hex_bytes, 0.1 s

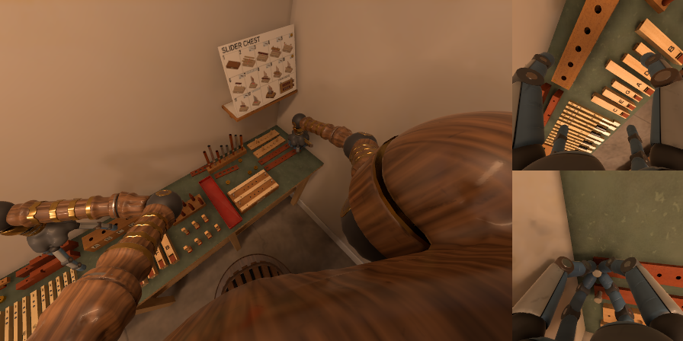R 299 924 811, 19 97 14, -97 17 17, 14, tips 0 -17 177, 16 0 177, 0 17 176, -17 0 177. L -703 736 151, 0 100 0, 91 0 42, 195, tips 0 110 179, 110 0 179, 0 -110 179, -110 0 179. Base. Head -25 56. Camera 1716, 0 83 55, 100 0 0

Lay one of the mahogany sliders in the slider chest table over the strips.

83282F7F8775887803FFF8008008007EE7FF7FE8007EE7FE8128007FB800800800800800800000800800800800800800800800800800800800800800800800800
